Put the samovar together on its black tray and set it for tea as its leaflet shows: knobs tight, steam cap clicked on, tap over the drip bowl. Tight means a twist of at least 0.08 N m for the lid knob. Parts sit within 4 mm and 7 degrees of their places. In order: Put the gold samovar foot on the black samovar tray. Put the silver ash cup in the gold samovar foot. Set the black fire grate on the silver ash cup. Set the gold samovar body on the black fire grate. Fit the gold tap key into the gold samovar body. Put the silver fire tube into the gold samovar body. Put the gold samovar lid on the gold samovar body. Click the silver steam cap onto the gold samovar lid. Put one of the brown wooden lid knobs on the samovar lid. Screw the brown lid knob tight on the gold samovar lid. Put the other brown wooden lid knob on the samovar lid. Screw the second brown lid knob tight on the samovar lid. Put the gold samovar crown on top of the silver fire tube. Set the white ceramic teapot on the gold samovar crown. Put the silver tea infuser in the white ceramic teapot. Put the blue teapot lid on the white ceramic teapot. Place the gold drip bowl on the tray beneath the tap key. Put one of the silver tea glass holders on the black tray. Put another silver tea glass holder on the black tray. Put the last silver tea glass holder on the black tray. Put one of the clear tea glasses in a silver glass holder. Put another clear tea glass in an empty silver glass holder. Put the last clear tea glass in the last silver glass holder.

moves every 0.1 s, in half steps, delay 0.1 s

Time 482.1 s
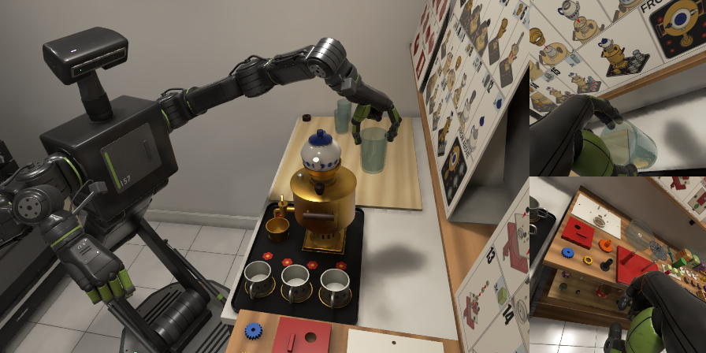C534 R412640371500600500583500444008t517531606i518564608m507543574r490541566l478539560e320613364 L548612442499600500401499489058t515489625i524417625m507417625r490458556l478459551e480589498

L444526414499492497500
L441538421501494498500
L439550429500494500500
L440558438500492500500e479522458
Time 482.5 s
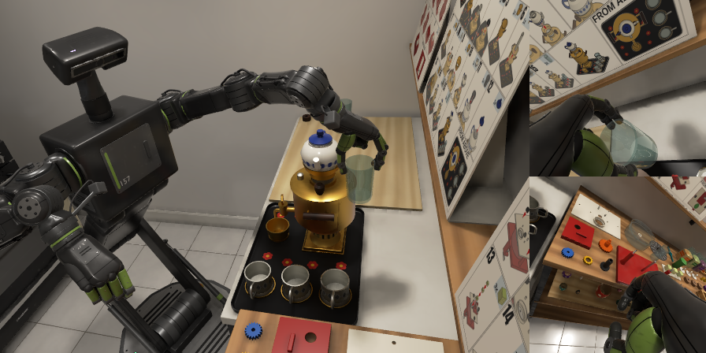C534 R412640371500600500583500444008t517531606i518564608m507543574r490541566l478539560e320613364 L536620424500600500401500483058t515489625i524417625m507417625r490458556l478459551e474593485

L442566444500494500500e483526464
L444574449499494502500e483534469
L452584459499494502500
L463592470500494500500
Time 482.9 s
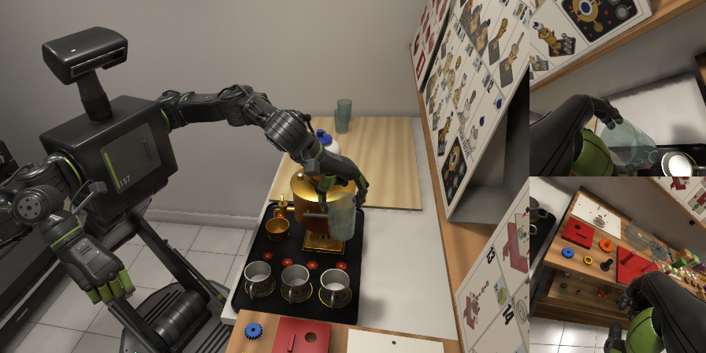C534 R412640371500600500583500444008t517531606i518564608m507543574r490541566l478539560e320613364 L524637412500600500402500478058t515489625i524417625m507417625r490458556l478459551e471600478

L475600482500494500500
L488600492500494500500
L494588499499494502500
L497564503
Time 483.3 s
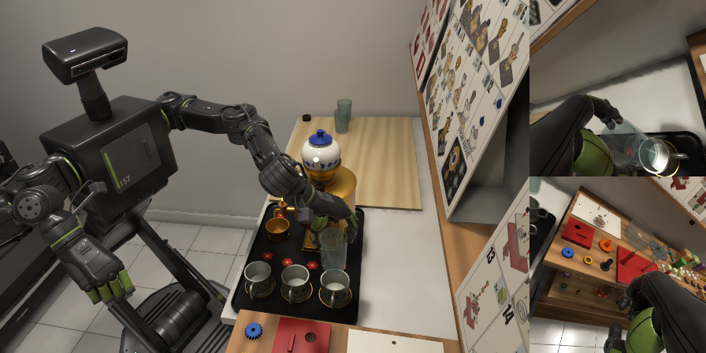C534 R412640371500600500583500444008t517531606i518564608m507543574r490541566l478539560e320613364 L521656409500600500403500474058t515489625i524417625m507417625r490458556l478459551e471609476

L498534504498498499500
hold
hold
hold
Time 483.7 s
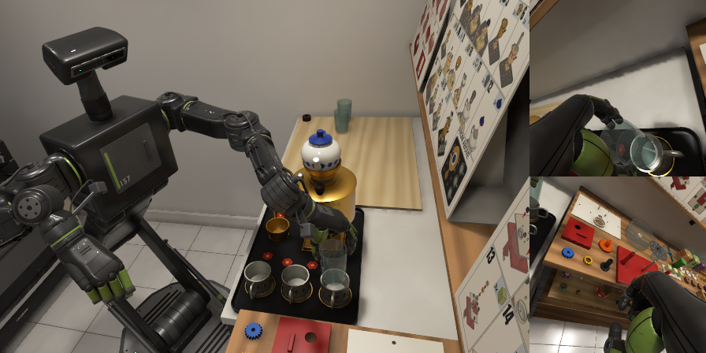C534 R412640371500600500583500444008t517531606i518564608m507543574r490541566l478539560e320613364 L521663409500600500404500473058t515489625i524417625m507417625r490458556l478459551e472614476

hold
hold
L499498506
L499498508
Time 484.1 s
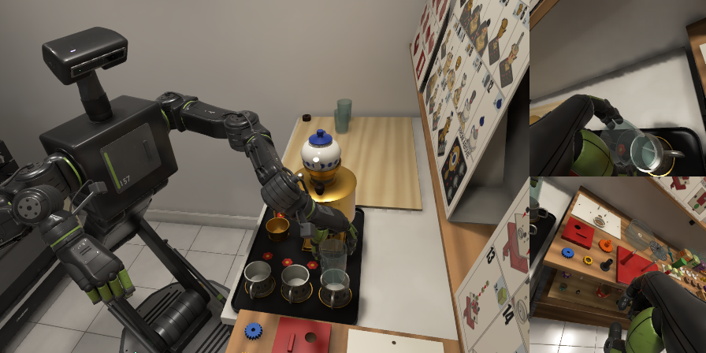C534 R412640371500600500583500444008t517531606i518564608m507543574r490541566l478539560e320613364 L521663409500600500404500473058t515489625i524417625m507417625r490458556l478459551e472614476

hold
hold
hold
L503504503
L506516505
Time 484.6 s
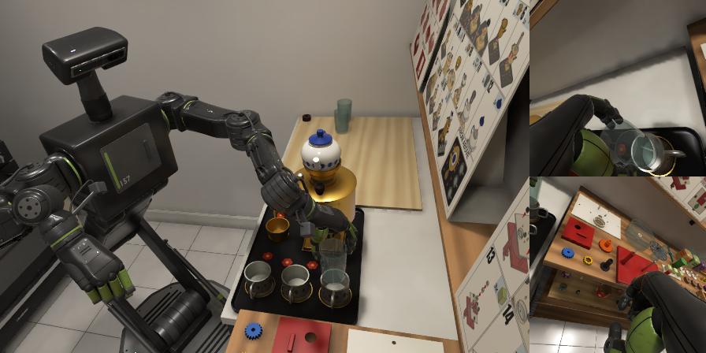C534 R412640371500600500583500444008t517531606i518564608m507543574r490541566l478539560e320613364 L521663409500600500404500473058t515489625i524417625m507417625r490458556l478459551e472614477

L504532506497498501500e498512499
L500544504
L500548504t500484498r500499500
L499548502
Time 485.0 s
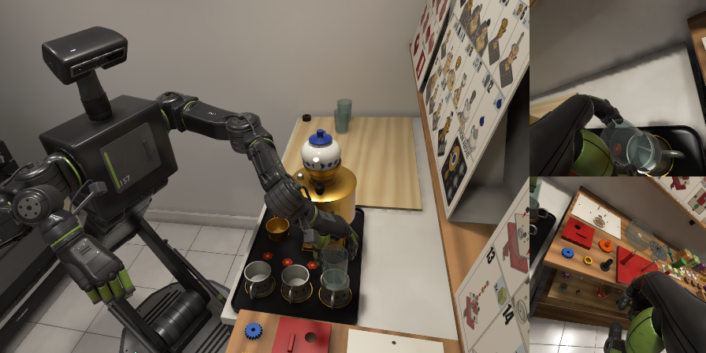C534 R412640371500600500583500444008t517531606i518564608m507543574r490541566l478539560e320613364 L522671410499600499404499472058t515489625i524417625m507417625r490458556l478459551e472618477

L499534502
L497522503
L498508504
hold
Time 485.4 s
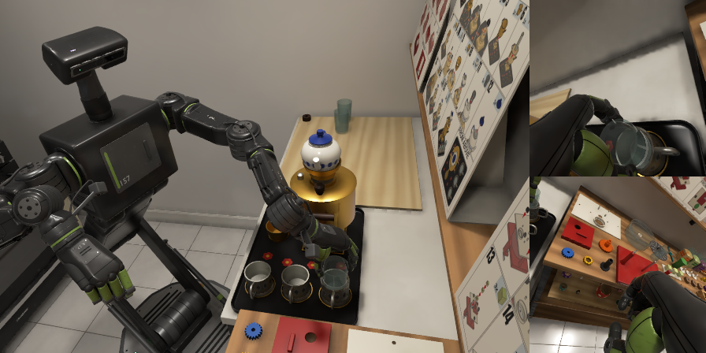C534 R412640371500600500583500444008t517531606i518564608m507543574r490541566l478539560e320613364 L522678410499600499404499472058t515489624i524417625m507416625r490457556l478459551e472621476

hold
Lt500488499i499506500m499505500
Lt500496500i500502500m500502500
Lt500501500i500499500m500499500
Lt500503500i500497500m500497500
Lt500505500i500495500m500495500
Lt500507500i500494500m500493500r500502503l500500503
Lt500505500m500496500r500501503l500501503
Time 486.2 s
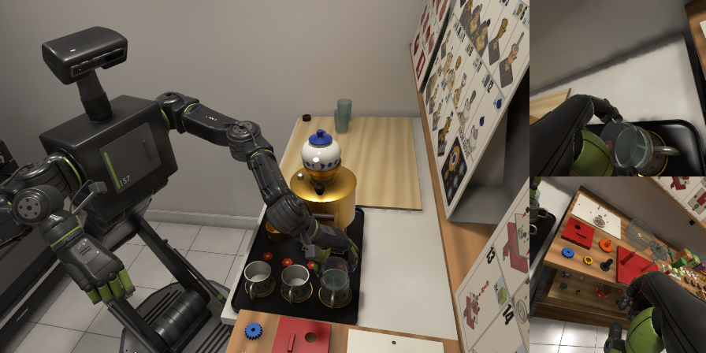C534 R412640371500600500583500444008t517531606i518564608m507543574r490541566l478539560e320613364 L522678410499600499404499472067t515493624i524412625m506412626r490457556l478459551e472621476

Li500498500m500499500r500502507l501502506
Lr500500504
Lr500500504l500500503
Lr500500502l500500502
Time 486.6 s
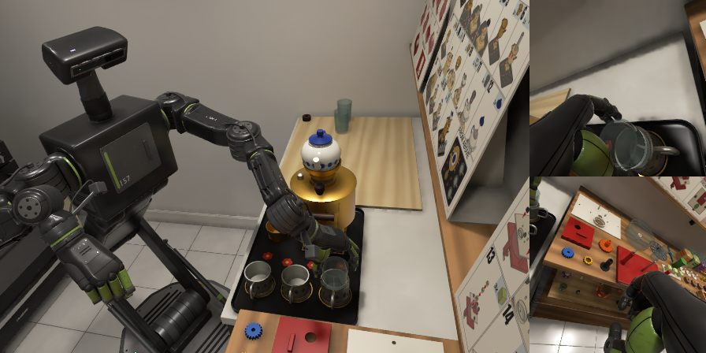C534 R412640371500600500583500444008t517531606i518564608m507543574r490541566l478539560e320613364 L522679410499600499404499472073t515497624i524409625m506410626r490459563l479460557e472621476

Lt500499500r500500502l500500502
hold
L498494504r500501501
L498476504r500501501
L502454505
L512432518
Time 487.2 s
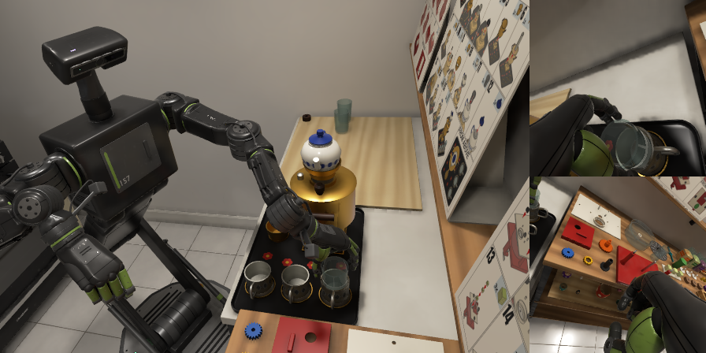C534 R412640371500600500583500444008t517531606i518564608m507543574r490541566l478539560e320613364 L522675410499600499404499472072t515497624i524409625m506410626r490460566l479461559e472619477

L523414532t500505500i499496500m500496500
L533408543
L536406547i500497500
L536408547
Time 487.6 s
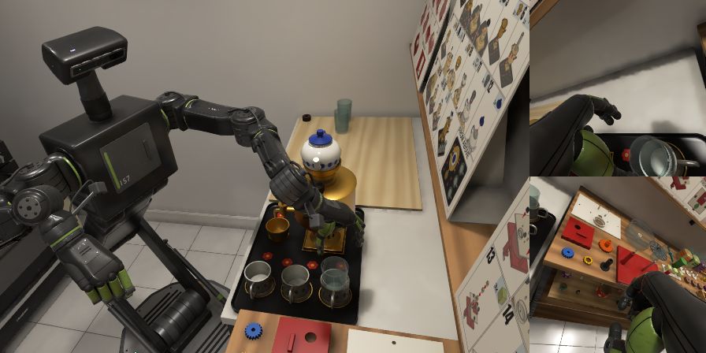C534 R412640371500600500583500444008t517531606i518564608m507543574r490541566l478539560e320613364 L526660415500600498404499472079t514500624i523406625m506407626r490460566l479461559e477612482

L536406547
L537408549
L537408549
L538408552e497450516
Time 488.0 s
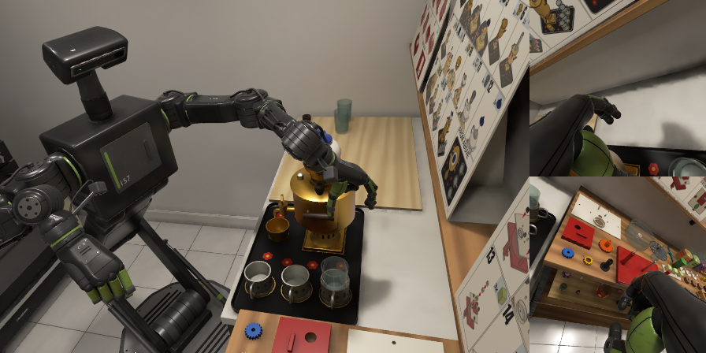C534 R412640371500600500583500444008t517531606i518564608m507543574r490541566l478539560e320613364 L535638426499600498404499472081t514502624i524406625m506406626r490460566l479461559e480600490

L537412554
L538414558
L537420565
L537426575
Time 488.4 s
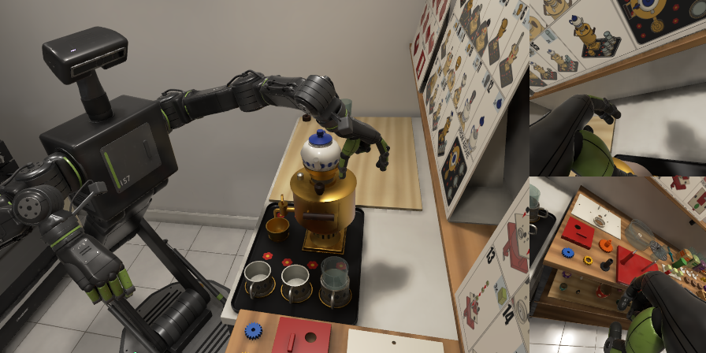C534 R412640371500600500583500444008t517531606i518564608m507543574r490541566l478539560e320613364 L544620437499600498404499472081t514502624i524406625m506406626r490460566l479461559e479591494

L533432583
L527444591
L518456598
L504470605e523488602
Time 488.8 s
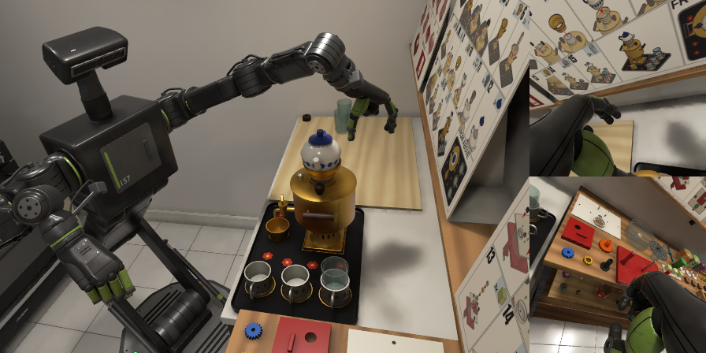C534 R412640371500600500583500444008t517531606i518564608m507543574r490541566l478539560e320613364 L551606455499600498404499472081t515502624i524406625m506406626r490460566l479461559e482586507

L491484608e518494617
L478502608e515512623
L470514607e510524620
L467526604e500528618
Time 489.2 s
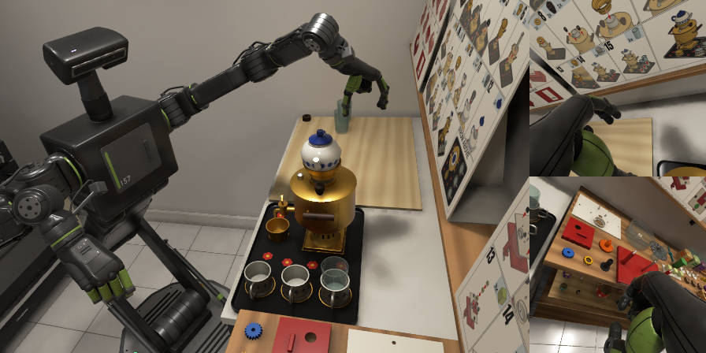C534 R412640371500600500583500444008t517531606i518564608m507543574r490541566l478539560e320613364 L548605477500600498404500472081t515502624i524406625m506406626r490460566l479461559e486588534

L470534598
L473544595
L476552594502502501500
L477560591
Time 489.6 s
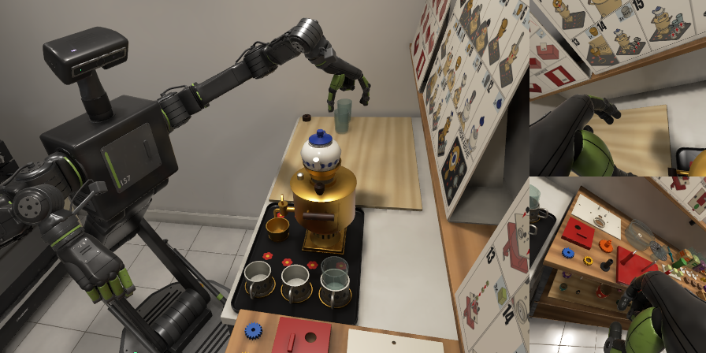C534 R412640371500600500583500444008t517531606i518564608m507543574r490541566l478539560e320613364 L542613498500600498404500472081t515502624i524406625m506406626r490460566l479461559e483596557

L482562586
L482564586
L482564586
L479562582
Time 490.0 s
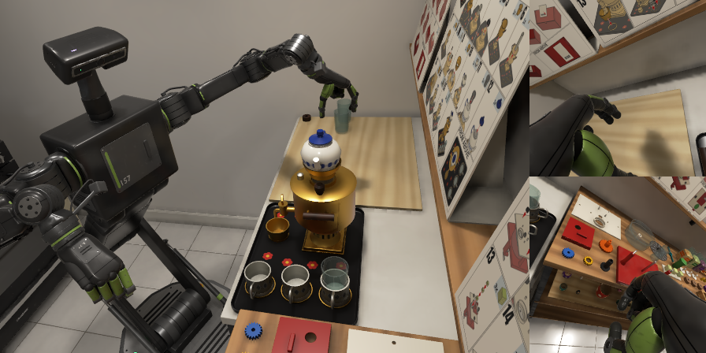C534 R412640371500600500583500444008t517531606i518564608m507543574r490541566l478539560e320613364 L539625515500600499404500473081t515502624i524406625m506406626r490460566l479461559e478604571

L476562583
L472562584
L469560585
L467558584
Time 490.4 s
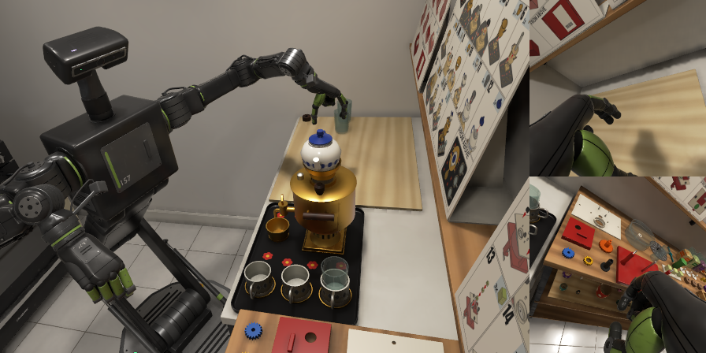C534 R412640371500600500583500444008t517531606i518564608m507543574r490541566l478539560e320613364 L533641535500600499404500473081t515502624i524406625m506406626r490460566l479461559e462614590

L469556580
L472548568
L479536552e449522526
L488518527502500501500
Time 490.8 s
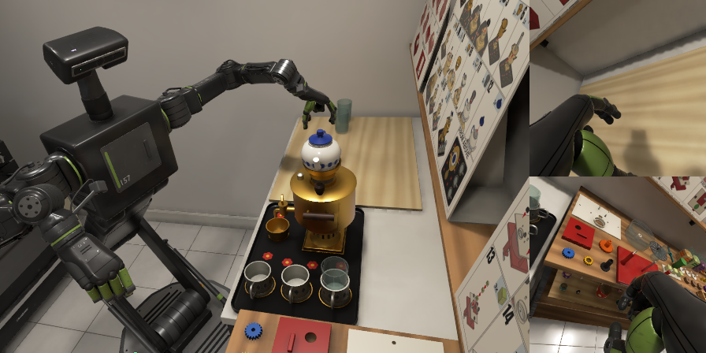C534 R412640371500600500583500444008t517531606i518564608m507543574r490541566l478539560e320613364 L527653552500600499404500473081t515502624i524406625m506406626r490460566l479461559e448619599

L497504507
hold
L499498497500500500500
L498498499 B500501500
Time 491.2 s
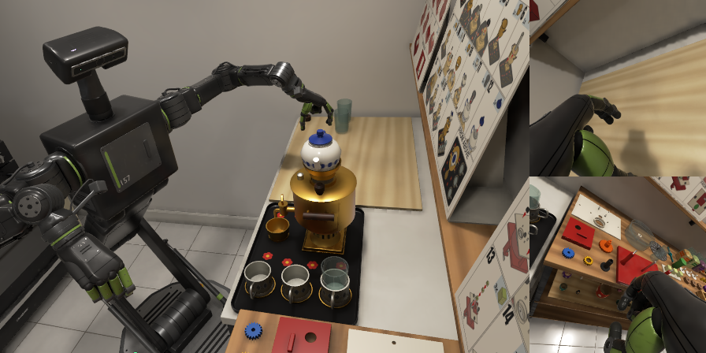C534 R412640371500600500583499444008t517531606i518564608m507543574r490541566l478539560e320613364 L527654554500600500404500473081t515502624i524406625m506406626r490460566l479461559e448620599

B497508500
B492521500
B487535501
B483545502
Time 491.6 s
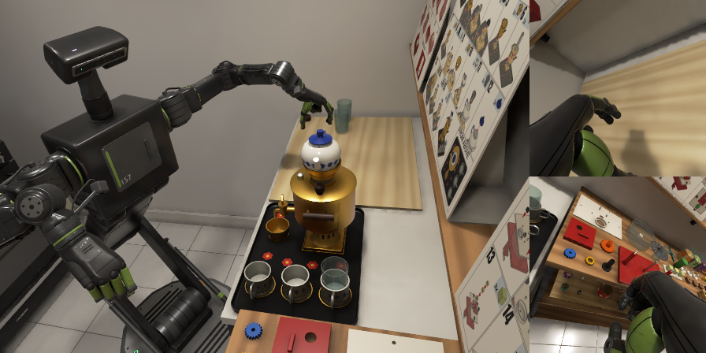C534 R413641375500600500583500444008t517531606i518564608m507543574r490541566l478539560e323613372 L528653558500600501404500473081t515502624i524406625m506406626r490460566l479461559e449620608

B481550502
B481549501
B484544501
B488532501
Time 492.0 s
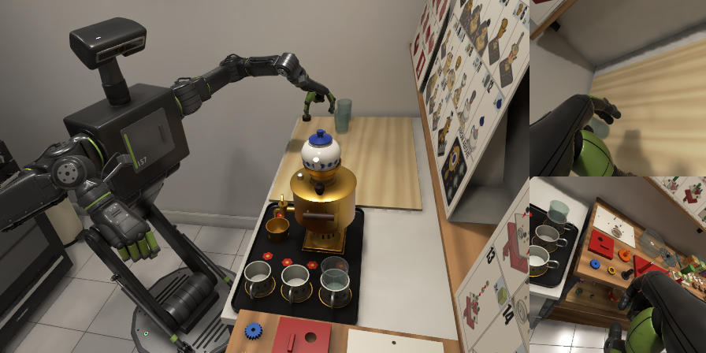C534 R419639400500600499583499444008t517531606i518564608m507543574r490541566l478539560e328613394 L533655583500600499404500473081t515502624i524406625m506406626r490460566l479461559e454620629

B493517500
hold
hold
hold
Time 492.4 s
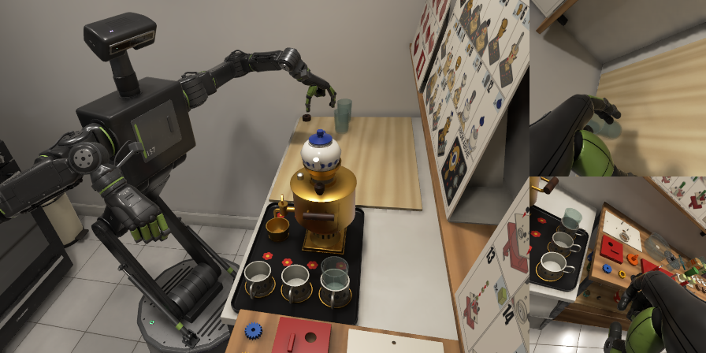C534 R421639407500600499583499444008t517531606i518564608m507543574r490541566l478539560e328613399 L534654590500600499404500473081t515502624i524406625m506406626r490460566l479461559e455620634

hold
hold
hold
hold
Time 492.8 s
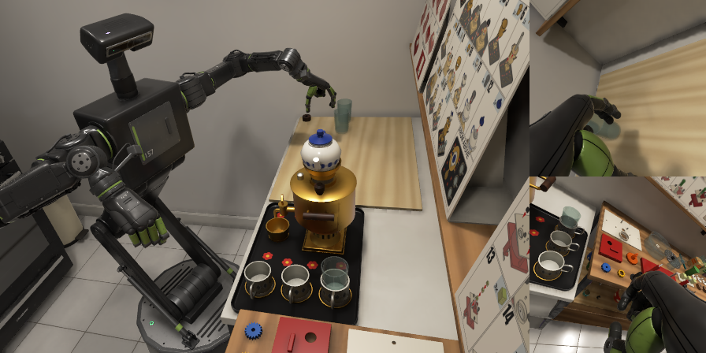C534 R421640406500600500583500444008t517531606i518564608m507543574r490541566l478539560e329613398 L534654589500600500404500473081t515502624i524406625m506406626r490460566l479461559e455620634

hold
hold
L510504517
L523510541
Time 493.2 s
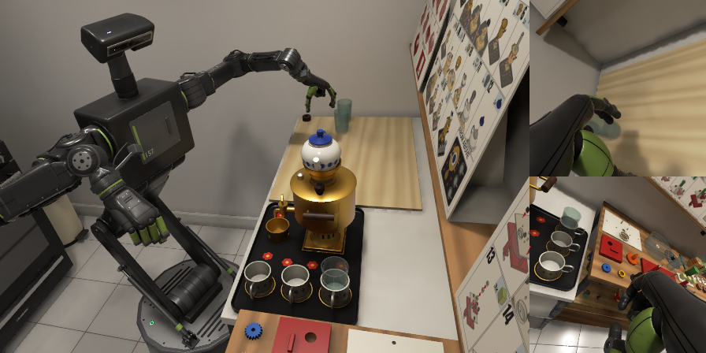C534 R421640406500600500583500444008t517531606i518564608m507543574r490541566l478539560e329613398 L534654589500600500404500473081t515502624i524406625m506406626r490460566l479461559e455620634

L537516565
L544518579
L548520585
L550520586
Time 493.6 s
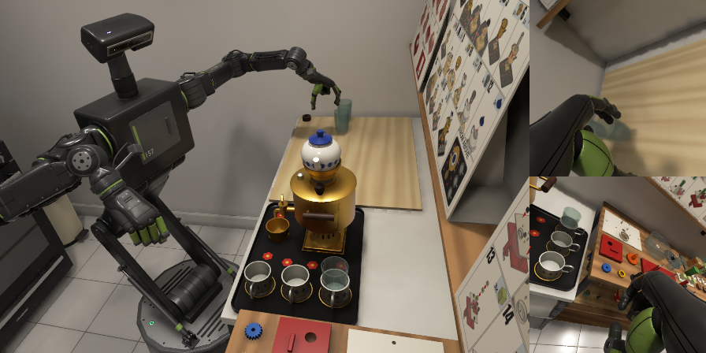C534 R421640406500600500583499444008t517531606i518564608m507543574r490541566l478539560e329613398 L541658602499600500404499473081t515502624i524406625m506406626r490460566l479461559e453620635

L549518583
L549518583
L550520586
L550520586
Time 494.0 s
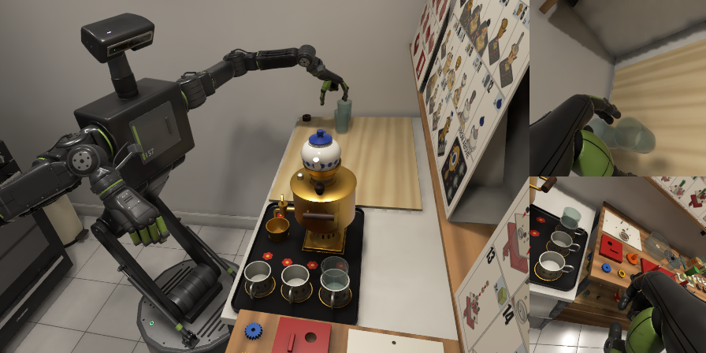C534 R421640406500600500583499444008t517531606i518564608m507543574r490541566l478539560e329613398 L553663622499600500404499473081t515502624i524406625m506406626r490460566l479461559e457619633

L550520584
L548518578
L541514566
L528510550
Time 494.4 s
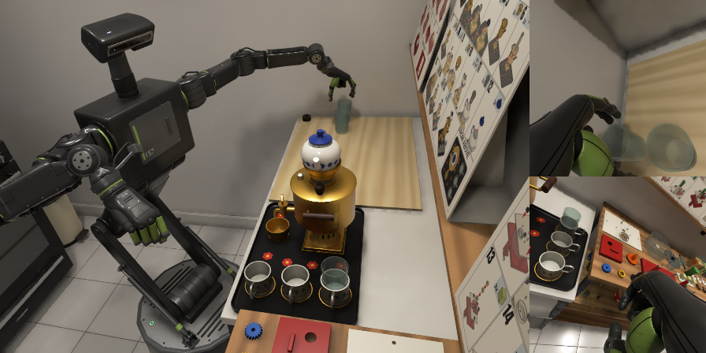C534 R421640406500600499583499444008t517531606i518564608m507543574r490541566l478539560e329613398 L563667638499600499404499473081t515502624i524406625m506406626r490460566l479461559e464617629

L516504527
hold
hold
hold
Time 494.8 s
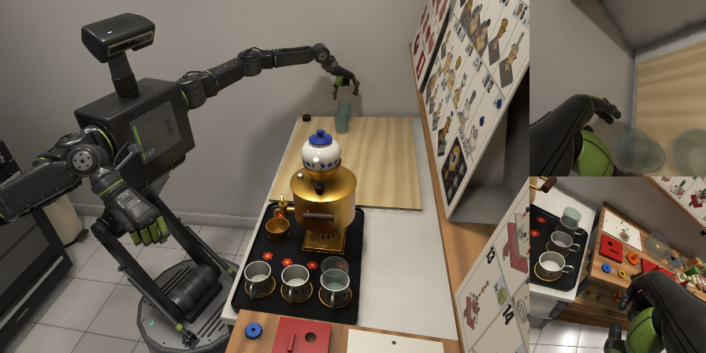C534 R421640406500600500583500444008t517531606i518564608m507543574r490541566l478539560e329613398 L567669645500600500404500473081t515502624i524406625m506406626r490460566l479461559e469617625

hold
hold
L498496495
hold
hold
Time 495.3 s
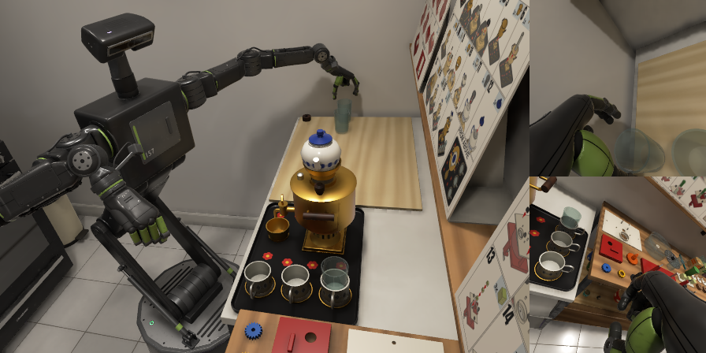C534 R421640406500600499583500444008t517531606i518564608m507543574r490541566l478539560e329613398 L567669645500600500404500472081t515502624i524406625m506406626r490460566l479461559e469617625

hold
L496512500
L492526503
L494536504
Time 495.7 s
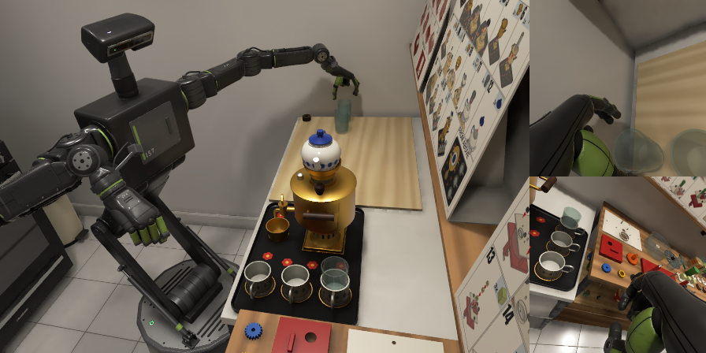C534 R421640406500600500583500444008t517531606i518564608m507543574r490541566l478539560e329613398 L566671645500600500404500472081t515502624i524406625m506406626r490460566l479461559e469617625

L497538501
L498532499
L498522499
L499510497
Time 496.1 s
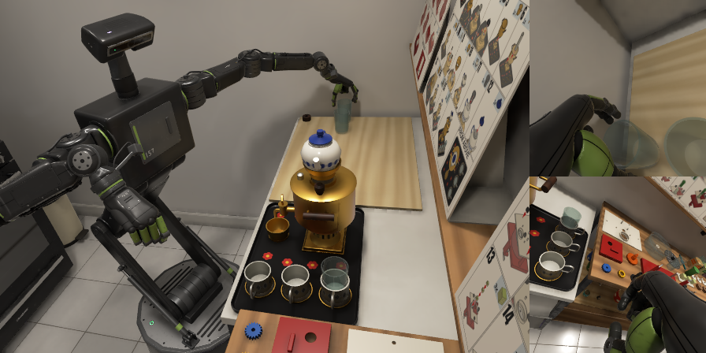C534 R421640406500600499583500444008t517531606i518564608m507543574r490541566l478539560e329613398 L566679646500600500404500473081t515502624i524406625m506406626r490460566l479461559e469618625

hold
hold
Lt500495500i500505500m500505500
hold
Lt500495500i500505500m500505500
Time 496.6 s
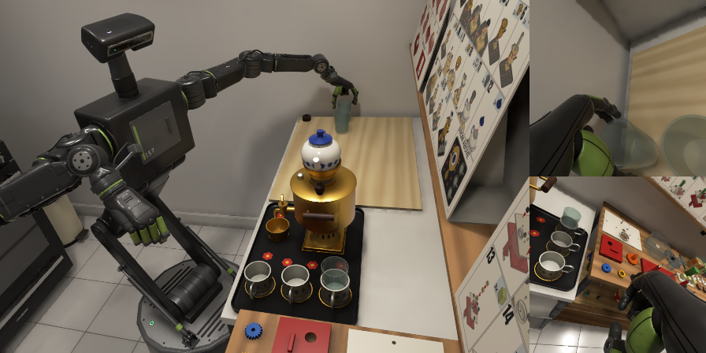C534 R421640406500600500583500444008t517531606i518564608m507543574r490541566l478539560e329613398 L566680646500600500404500472076t515499624i524408625m506408626r490460566l479461559e470618625

Lt500495500i500505500m500505500
Lt500495500i500505500m500505500
Lt500496500i500505500m500505500
Lt500496500i500505500m500505500
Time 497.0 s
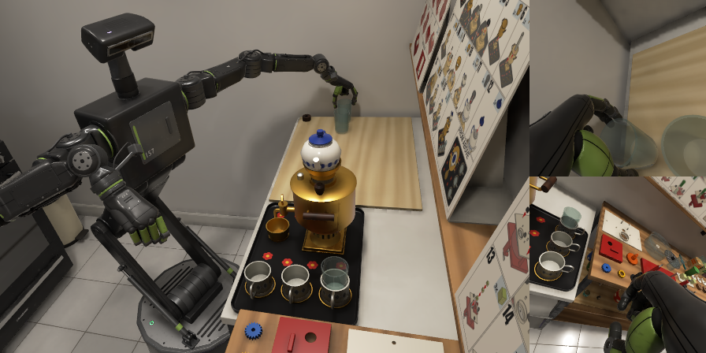C534 R421640406500600500583500444008t517531606i518564608m507543574r490541566l478539560e329613398 L566680646500600500404500472064t515493624i524415625m506415626r490460566l479461559e470618625

Lt500496500i500505500m500505500
Lt501500500i500501500m500501500
Lt501494500i499502500m500502499
Lt501488500i499504500m500504499r500500497l500500498
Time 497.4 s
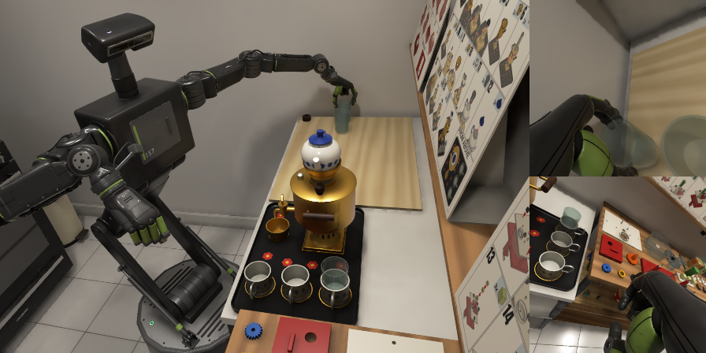C534 R421640406500600500583500444008t517531606i518564608m507543574r490541566l478539560e329613398 L566680646500600500404500472060t515492624i524417625m506417626r490460566l479461559e470618625

Lt500484499i499507500m500507499l501500497
Lm500507499r500500497
L498496499t500485499i500508500m500508499r500500497l501499498
Li500508499r500500497l500500498
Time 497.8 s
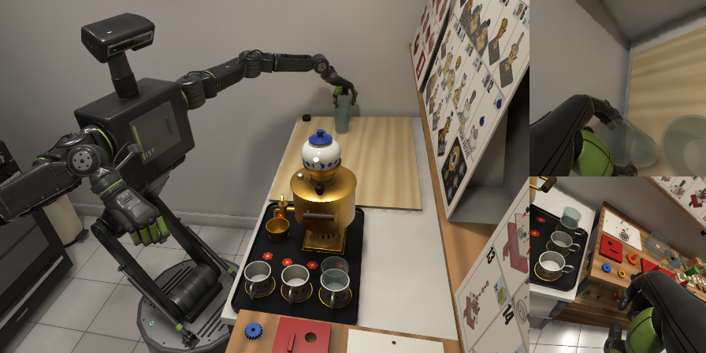C534 R421640406500600500583500444008t517531606i518564608m507543574r490541566l478539560e329613398 L566680646500600500404500473058t515490625i524417626m506417625r490460562l479460556e470618625

Lr500500497l500500498
Lr500500497l500500498
L498492499
L499476497500502500500r500499498l500499498
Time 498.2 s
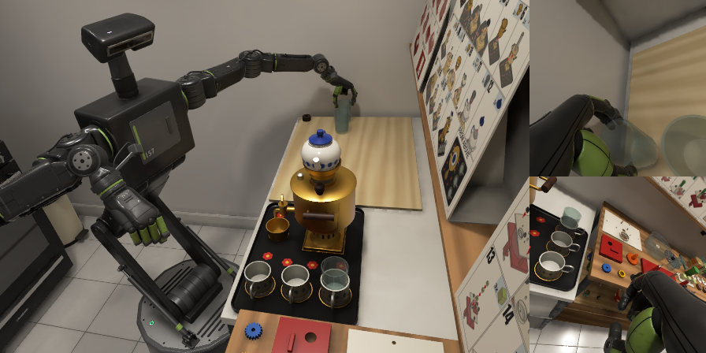C534 R421640406500600499583500444008t517531606i518564608m507543574r490541566l478539560e329613398 L566680646500600500404500472058t515490625i524418625m506418625r490460559l479460554e469618625

L499452497
L499424497499506497500
L496402494499510497500r499499499l500499499
L486396483500512500500
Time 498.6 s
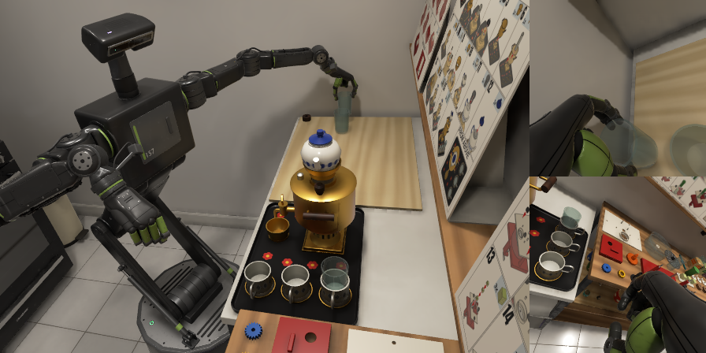C534 R421640406500600499583500444008t517531606i518564608m507543574r490541566l478539560e329613398 L566665645501600499403501477058t515490625i524418625m506418625r490459557l478459552e467617626

L475402467502512501500
L461426445502510501500t501485499r500499499l500500499
L447450426500510500500
L439474416499512502500
